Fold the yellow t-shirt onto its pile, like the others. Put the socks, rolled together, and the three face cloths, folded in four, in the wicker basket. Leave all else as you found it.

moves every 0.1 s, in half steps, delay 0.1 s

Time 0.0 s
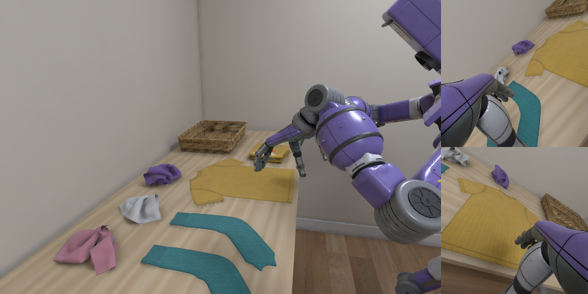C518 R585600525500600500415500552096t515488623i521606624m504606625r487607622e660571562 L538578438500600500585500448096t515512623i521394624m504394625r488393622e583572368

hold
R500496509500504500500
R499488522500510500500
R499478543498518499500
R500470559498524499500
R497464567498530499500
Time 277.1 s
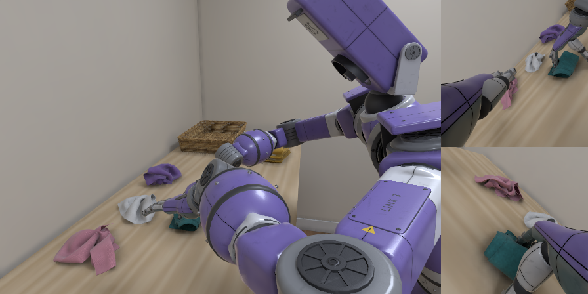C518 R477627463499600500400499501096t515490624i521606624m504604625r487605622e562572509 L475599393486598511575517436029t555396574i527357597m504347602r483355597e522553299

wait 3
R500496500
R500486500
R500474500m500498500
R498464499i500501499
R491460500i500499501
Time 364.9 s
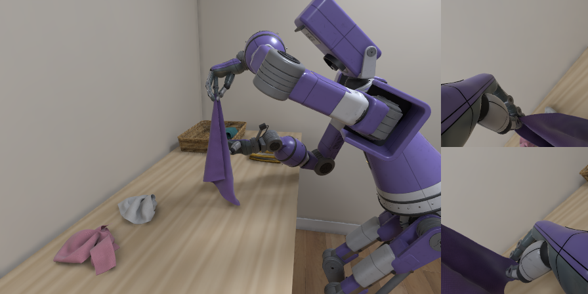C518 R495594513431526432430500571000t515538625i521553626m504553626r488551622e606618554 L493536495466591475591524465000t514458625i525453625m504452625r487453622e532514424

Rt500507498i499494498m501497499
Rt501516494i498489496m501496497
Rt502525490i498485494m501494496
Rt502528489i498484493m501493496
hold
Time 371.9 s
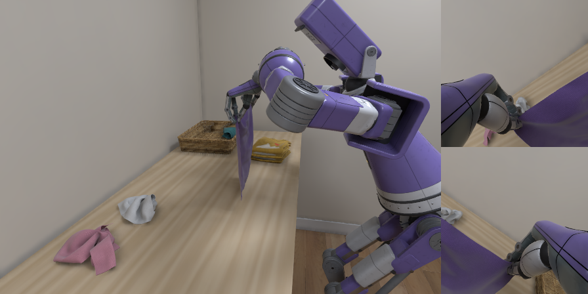C518 R526553542483599504405483527000t514543625i527548625m505552626r488547622e576548595 L510552485483598504595517473000t514458625i525453625m504452625r487453622e537527402

hold
hold
hold
hold
hold
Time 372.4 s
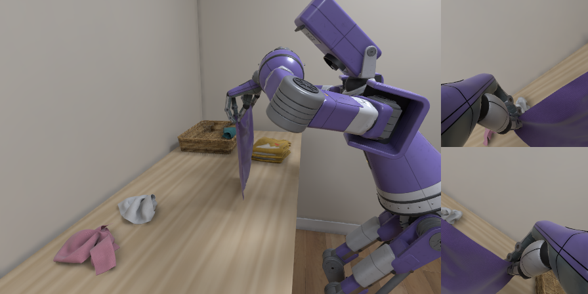C518 R526553542483599504405483527000t514543625i527548625m505552626r488547622e576548595 L510552485483598504595517473000t514458625i525453625m504452625r487453622e537527402

hold
hold
hold
hold
hold
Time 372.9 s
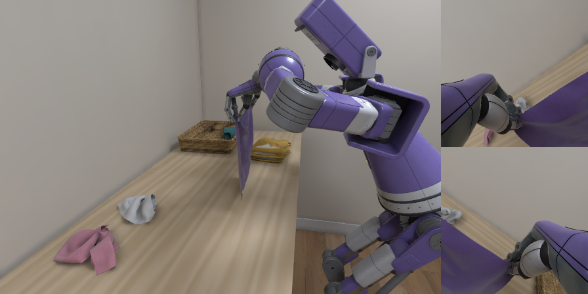C518 R526553542483599504405483527000t514543625i527548625m505552626r488547622e576548595 L510552485483598504595517473000t514458625i525453625m504452625r487453622e537527402

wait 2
R500502500 L500502500
R499512502e512494511 L498512499
R499526502e520492518 L498526499
R497542505e529492523 L496544500
R493556505e532494524 L491556500
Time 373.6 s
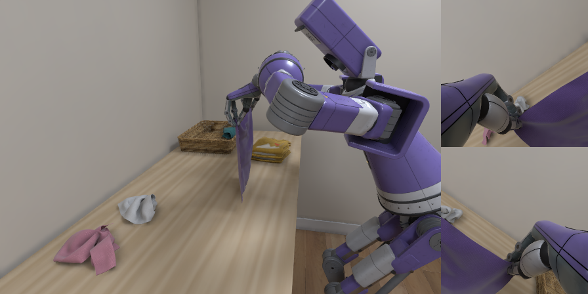C518 R526556542483599504405483527000t514543625i527548625m505552626r488547622e578547597 L510556485483598504595517473000t514458625i525453625m504452625r487453622e536529402

R487558507e528500520 L487560499
R482558508e520514513 L481558501
R472554510501500503500 L472554505502500501500
R464550512 L463550509
R458544514 L457544513501500503500e492520510
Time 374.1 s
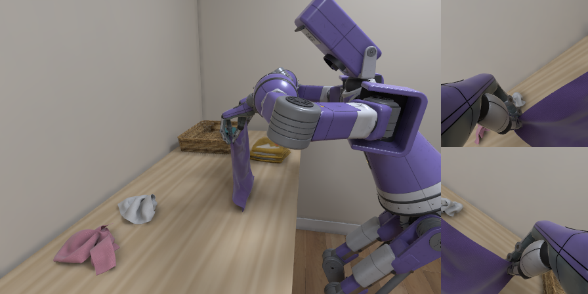C518 R521571544483598505405482527000t514543625i527548625m505552626r488547622e584549601 L505571485483598504595517473000t514458625i525453625m504452625r487453622e536537401

R454540513501500503500 L454540513501500503500e492514510
R452540513 L453538515503500504500
R453538511500500504500 L454538513
R452538513500500504500 L452538513500500504500
R454538513 L454538513500500504500
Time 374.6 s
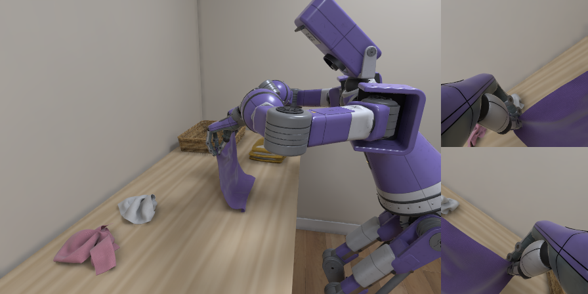C518 R509582548481598505406480527000t514543625i527548625m505552626r488547622e583555600 L492581489481598505594519474000t514458625i525453625m504452625r487453622e534542404

R454540513503500504500 L454542513503500504500
R455540512502500505500 L454542513503500504500
R455538512 L455540512502500505500
R455540512500500504500 L455538512e492516519
R454540513502500505500 L454540513503500504500e491514520
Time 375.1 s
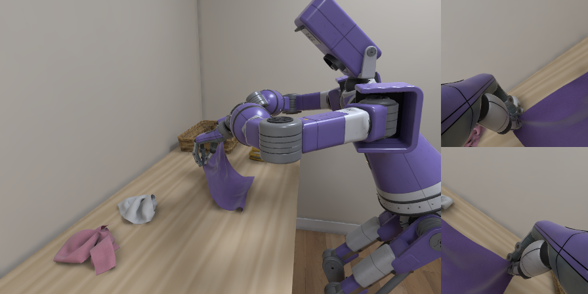C518 R497592551478597506406478527000t514543625i527548625m505552626r488547622e581561598 L480592492478597506594523474000t514458625i525453625m504452625r487453622e531548408

R454538513 L455538512502500505500
R463530509503500504500 L465530510
R473520508 L473520508501500503500
R486512504501500503500 L486512504
L495504502
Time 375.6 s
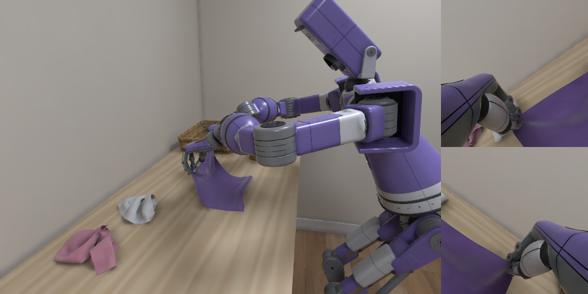C518 R487600554476597507407475526000t514543625i527548625m505552626r488547622e579565594 L470600495476597506593525474000t514458625i525453625m504452625r487453622e529552413

hold
hold
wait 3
R502500501 L503500499
R511502497501500503500 L512502495501500503500
R523504495501500507500 L524504493502500508500
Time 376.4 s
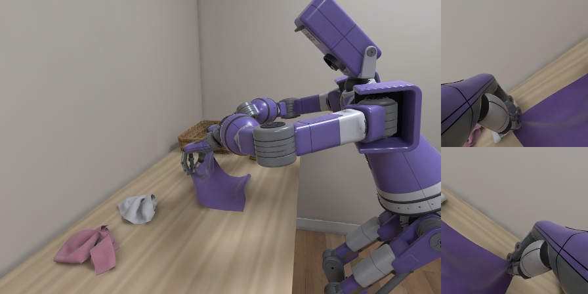C518 R487600554475597507407474526000t514543625i527548625m505552626r488547622e579566594 L470600495475597507593526474000t514458625i525453625m504452625r487453622e529552413

R538508489503500511500 L540508490503500511500
R549512486504500514500 L549512486504500514500
R554516484505500516500 L553516486505500516500e517520473
R554520484505500516500 L553518486505500516500e516518475
R554522484505500516500 L553522486505500516500
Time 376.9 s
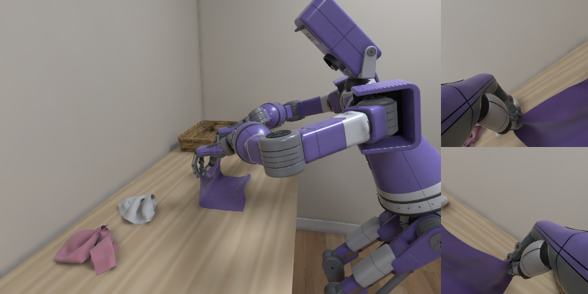C518 R497602551465593510410464525000t514543625i527548625m505552626r488547622e586570598 L480602492465593509590536475000t514459625i525453625m504452625r487453622e533556407

R551524487505500516500 L552524485505500516500
R549528486507500517500e533524507 L551528487504500518500
R548532487506500519500e530526503 L548532487506500519500
R548536487506500519500e532530499 L547536489506500519500
R545538488505500516500 L545538488505500516500
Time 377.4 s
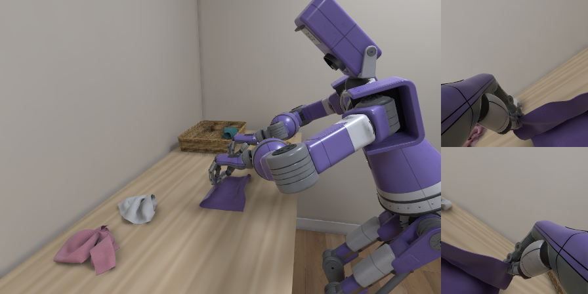C518 R509608548450586514418448523000t514543625i527548625m505552626r488547622e594577600 L493608489451586514583551477000t514459625i525453625m504452625r487453622e537564402

R543536487505500516500 L545536488505500516500
R543540487505500516500 L543540487505500516500
R542540489504500514500 L542540489506500515500e516536500
R540540490504500514500 L540540490504500514500e514532503
R540542490503500511500 L538542489502500513500e516534504
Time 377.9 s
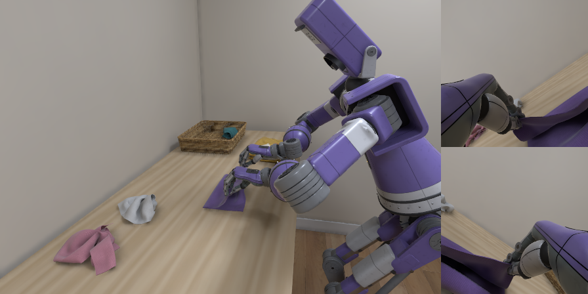C518 R521618545439577517426436521000t514543625i526547625m505552626r488547622e603586598 L504618486439577518574564479000t514459625i525453625m504452625r487453622e542574400

R538542489503500511500 L537542491501500510500e516534504
R529534493502500508500 L531534494502500508500e512528507
R521526495502500505500 L521526495
R511514497 L511514497501500503500
hold
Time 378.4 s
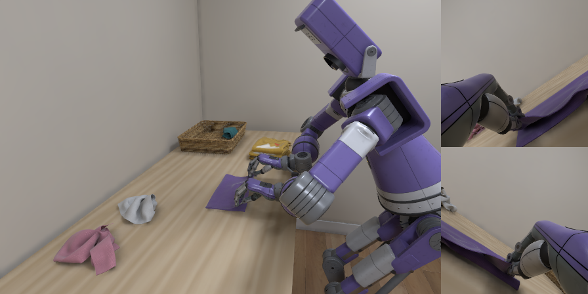C518 R529627543432571519432430519000t514543625i526547625m505552626r488547622e608591596 L513627484432571519568570481000t514459625i525453625m504452625r487453622e546582402

L500500500
hold
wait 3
R502498501 L503496499
R504494500t503519492i494492496m499494496r500502500 L505492498t503482492i495508496m500503497r500498500
R505490498t502504497i495501499m499502498r500508500 L505490498t502495497i497499499m500495499r500492500
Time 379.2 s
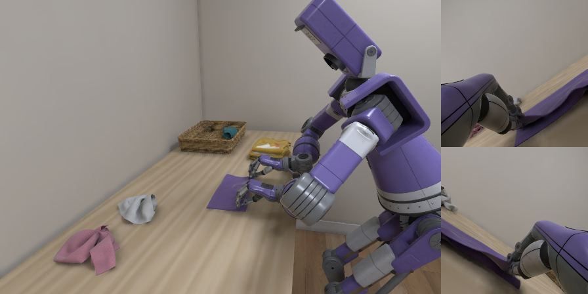C518 R530627542432571519432429519000t514543625i526547625m505552626r488547622e608592596 L513627484432571519568571481000t514459625i524453625m504452625r487453622e546582402

R504490497t501491499i496511500m499510499r500511500 L503492499t501508499i498487501m500487500r499483502
R503494499t502487500i498514500m500511500r500514500 L501494498t502511500i500484501m500486500r500488500
Rt503486501i498514500m500510501r500508500 Lt503513501i499485500m500488501r500491499
Rt501492500i499507500m500504500r500506500 L500500500t501507501i499493500m500495501
Rt500498500i499501500 Lt500502501i500499500r500498500
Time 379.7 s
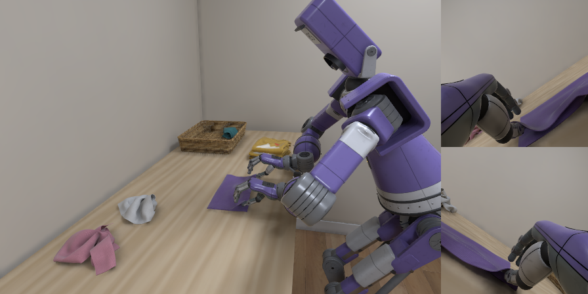C518 R531625542432571519432429519019t515530624i521564625m504564625r488562622e609591596 L514625483432571519568571481018t515470624i521436625m504436625r487437621e547582401

Rm500499500 Li500501500m500501500
Lt500499500
hold
R505500498 L505500498
R511498497 L511498497
R519498494 L519498494
R522498494e504502502 L524498493
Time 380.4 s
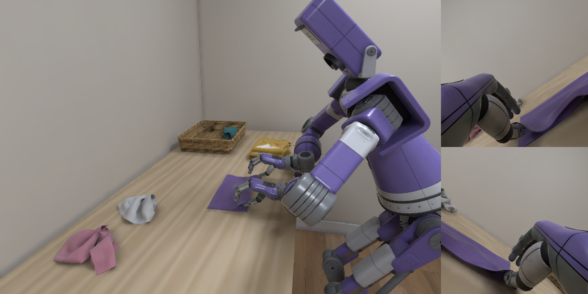C518 R532625542432571519432430519018t515530624i521563625m504563625r488564622e609592596 L515625483432571519568571481018t515470625i521436625m504436625r487436622e547582401

R524498493e504502502 L526498494
R524498493e507502499 L524498493
R526498494e510504499 L524498493
R526498494 L524498493
R521498495 L521498495
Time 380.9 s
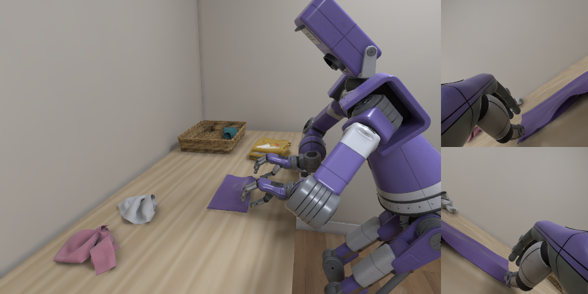C518 R538625540432571519432429519018t515530624i521563625m504563625r488564622e611592596 L521625481432571519568571481018t515470625i521436625m504436625r487436622e549583399

R515498494 L515498497
L508500498
hold
hold
hold
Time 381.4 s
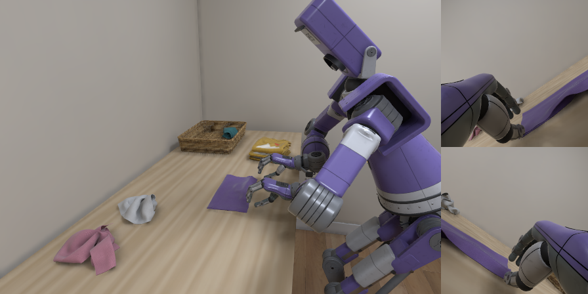C518 R541624539432571519432429519018t515530624i521563625m504563625r488564622e613593596 L525624480432571519568571481018t515470625i521436625m504436625r487436622e550584399

R498494499499494497500t500494500i500506500m500506500r500506500 L496496500502500496500t500505500i500495500m500495500r500495500e493490501
R495486497498488495500t500489500i500512500m500512500r500511500 L490490497501500494500t500511500i500489500m500489500r500489500
R490478497497482489500t500489500r500511500 L484482496501498489500t500513500i500488500m500488500r500489500
R487472495497476485500 L478476495502498488500t500509500r500492500
R486470492498472483500 L476474494503500486500m500496500
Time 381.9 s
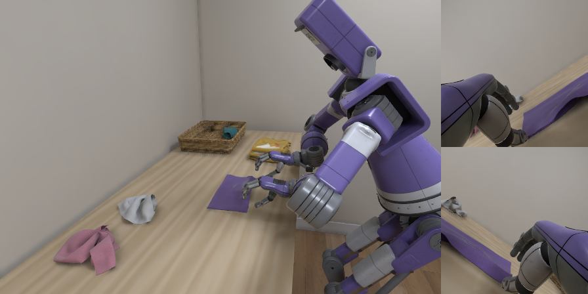C518 R540621538435575512426434513040t515520624i521574625m504574625r488575622e613589599 L523622480436574519572567482040t515481625i521425625m504425625r487425622e549581398

R484470491497472485500 L474474493501500485500
R484474491499472486500 L474474493503500486500
R481476492500472484500 L475476491504500484500
R482478490500472484500e493446521 L474476490504502484500
R482482490501472485500 L474474490503502486500
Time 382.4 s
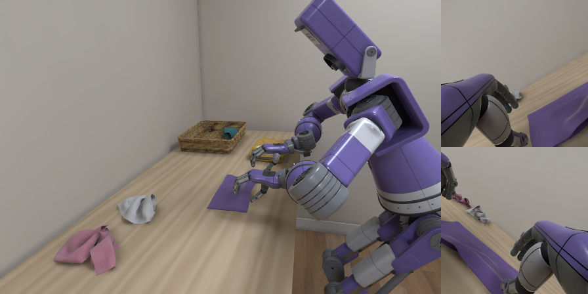C518 R536615535445584496416445494042t515518624i521575625m504575625r488576622e613576607 L516616478447582522581557484045t515483625i521423625m504423625r487423622e549572392

R481488489503472486500 L472474489504504484500
R477490488503472486500 L472474489506504485500
R478494486505472487500 L473476487506504485500
R477498488507472488500 L471476486506506485500
R478500486506472489500 L471478486506508485500
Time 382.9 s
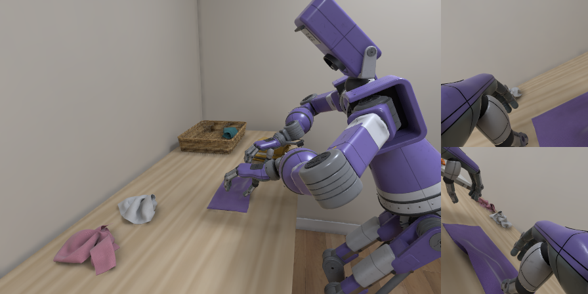C518 R531613532459590487415457470042t515518624i521575625m504575625r488576622e610565610 L510610475459587527587546483045t515483625i521423625m504423625r487423622e552562385

R476500485505472487500 L471478486506508485500
R476500485507472488500 L472480485506508485500
R476500485507472488500e452452492 L472478485505508487500
R477500483507472488500 L474480486507508488500
R476500485508472489500 L474480486507508488500
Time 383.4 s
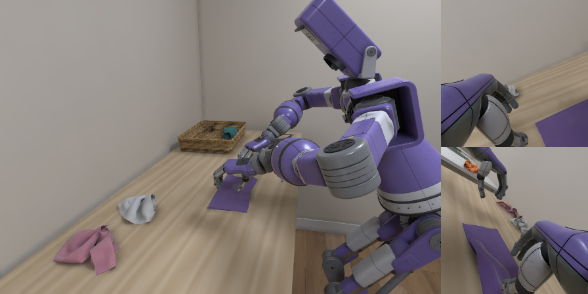C518 R526613527472595484422468447042t515518624i521575625m504575625r488576622e600557609 L503604472473590534591535478045t515483625i521423625m504423625r487423622e557554379

R476504485508472489500 L474482486507510488500
R476504482508472489500 L472482485507510488500
R476506482510470490500 L472484485507510488500
R476506485510472490500e425398436 L475484484507510488500e505492498
R480504491509478491500e443422441 L480488487506510489500e502486496
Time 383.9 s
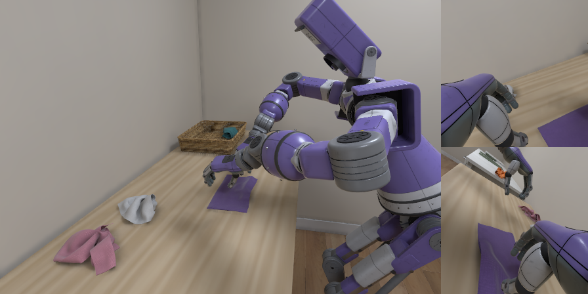C518 R520615523486598486436480426042t515518624i521575625m504575625r488576622e584539601 L496600468487590541592526472045t515483625i521423625m504423625r487423622e560550376

R483502493507486495500e463462459 L485492490505508491500e501488498
R487504491506488497500e483510486 L488492493504506493500e496488503
R488506489505486496500e493544505 L488492493503506495500e496490503
R483508489507480492500e491562504 L482490490504508493500e496494503
R478510486511474492500e481560492 L478490486506510489500
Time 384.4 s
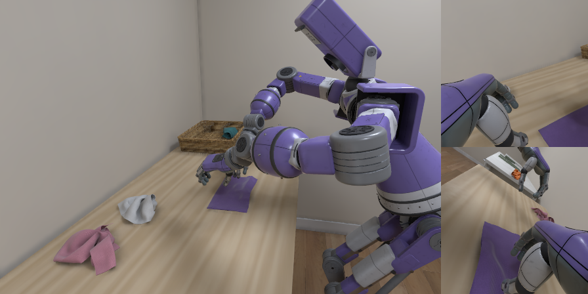C518 R516616521492599491447488416042t515518624i521575625m504575625r488576622e575532593 L493597466496589545592521466045t515483625i521423625m504423625r487423622e561547376

R476512482511470492500e471548477 L475488484508512489500
R477514480510472494500e465532467 L475488484508514489500
R481512485509478496500 L480490487507512492500
R488510489508484498500 L487492491506508494500
R494504494
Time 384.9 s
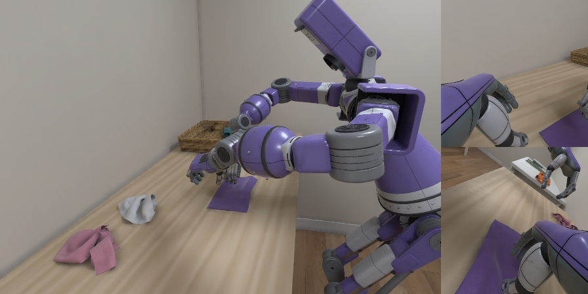C518 R511619517499600499467499406042t515518624i521575625m504575625r488576622e568543588 L487594462509586550589515458045t515483625i521423625m504423625r487423622e559546377

R496502498 L498498499
R497500501500500500500
R500500500
hold
hold
R500504500
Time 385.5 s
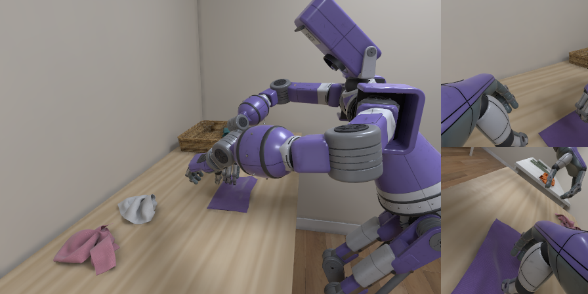C518 R510619516500600500469500405042t515518624i521575625m504575625r488576622e566544586 L487594462510585551589515457045t515483625i521423625m504423625r487423622e558546378

R500512500
R500520500
R500524500
R500526500
R500526500
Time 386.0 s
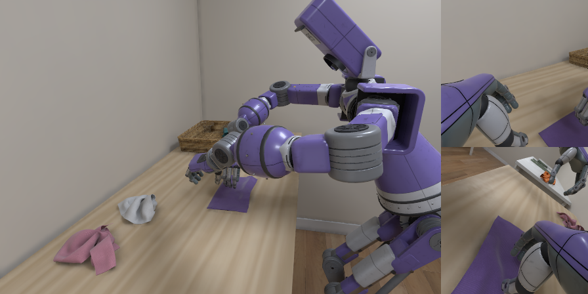C518 R510623516500600500469500405042t515518624i521575625m504575625r488576622e566547585 L487594462510585551589515458045t515483625i521423625m504423625r487423622e558546378

R500526500
R500526500
R500522500
R500516500
hold
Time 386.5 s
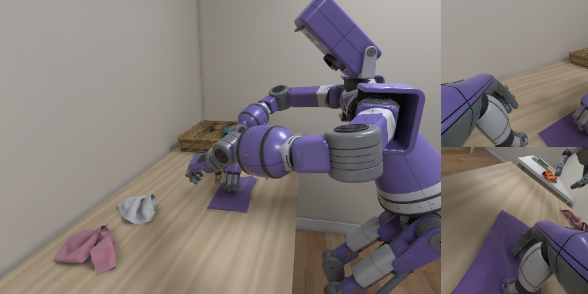C518 R510630516500600500469500405042t515518624i521575625m504575625r488576622e566551585 L487594462510585551589515458045t515483625i521423625m504423625r487423622e558546378

R500502500
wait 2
Rt500506500i500496500m500495500r500494500
hold
Ri500496500m500495500r500494500
Rt500504500i500496500m500495500r500494500
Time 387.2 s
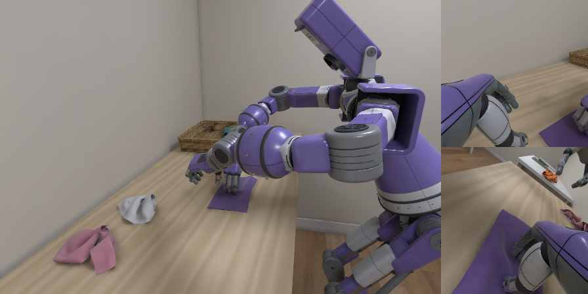C518 R510630516500600500469500405034t515523624i521572625m504571625r488571622e566552584 L487594462510585551589515458045t515483625i521423625m504423625r487423622e558546378

Rt500504500i500496500m500495500r500494500
Rt500504500i500496500m500495500r500494500
Rt500504500i500496500m500495500r500494500
Rt500505500i500496500m500495500r500494500
Rt500505500i500495500m500495500r500494500
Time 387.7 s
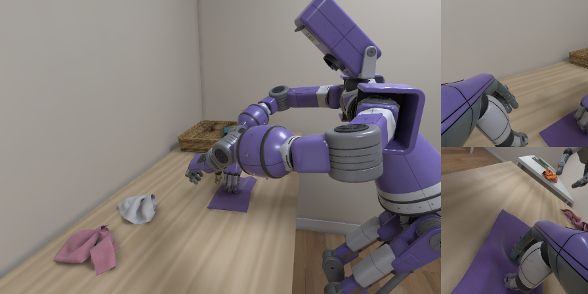C518 R510630517500600500469500405022t515528624i521566625m504564625r488562622e566552584 L487594462510585551589515458045t515483625i521423625m504423625r487423622e558546378

Rt500505500i500495500m500495500r500494500
Rt500505500i500495500m500495500r500494500
Rt500505500i500495500m500495500r500494499
Rt500505500i500495500m500494500r500494499
Rt500506500i500495500m500494500r500494500
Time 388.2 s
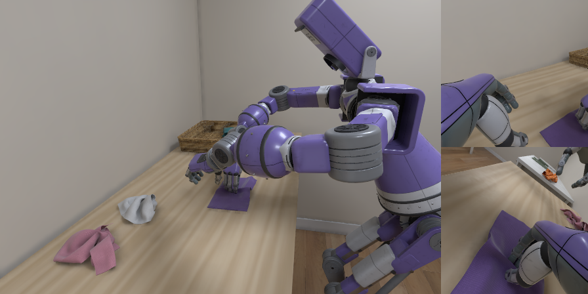C518 R510630517500600500469500405008t515534625i521559625m504556626r487552622e566552584 L487594462510585551589515458045t515483625i521423625m504423625r487423622e558546378

Rt500506500i500495500m500494500
Rt500506500i500495500m500494500r500497500
Rt500507499i500494499m500495499
Rt500509499i500493499
Rt500504498i500493498
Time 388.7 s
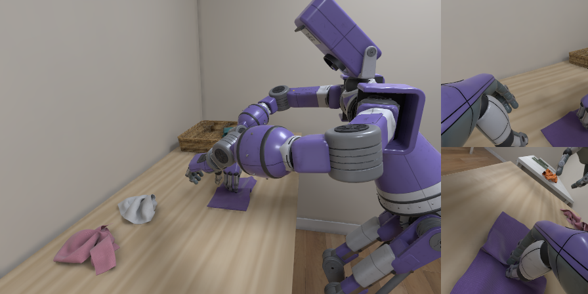C518 R510630516500600500469500405000t515538626i521554626m503551627r487547622e566552584 L487594462510585551589515458045t515483625i521423625m504423625r487423622e558546378

Rt500511496i500494498m501495498
Rt501518493i499490496m501492496
Rt502525491i499488495m501491496
hold
hold
hold
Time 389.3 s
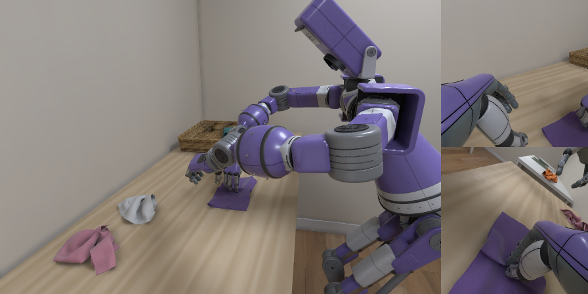C518 R510630516500600500469500405000t516538626i522552626m502549626r487547622e566552584 L487594462510585551589515458045t515483625i521423625m504423625r487423622e558546378

hold
hold
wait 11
R500496500e498492499
R500488500e498488499
R498478499e501484503
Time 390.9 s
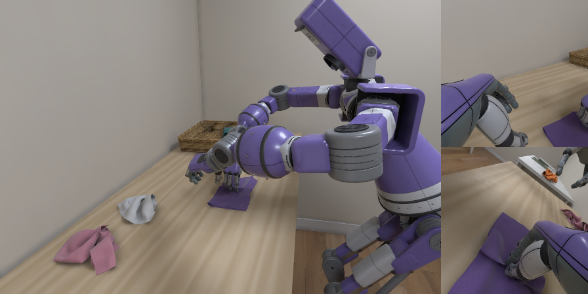C518 R510630517500600500469500405000t517539626i523552626m503547626r487547622e565551584 L487594462510585551589515458045t515483625i521423625m504423625r487423622e558546378

R500472500i497488495e501484503
R500472500e501482503
R499468502
R502472501
R500470500
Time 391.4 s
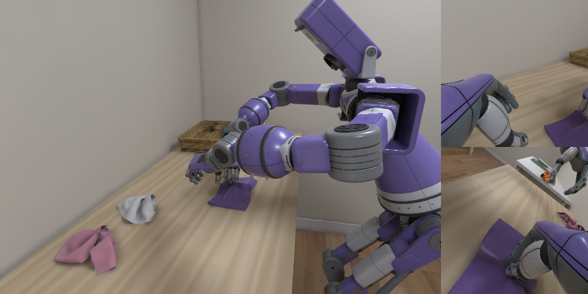C518 R510623517500600500469500405000t516540625i520553626m503546625r487547622e566547585 L487594462510585551589515458045t515483625i521423625m504423625r487423622e558546378

R498476499
R498482499
hold
hold
R502500501
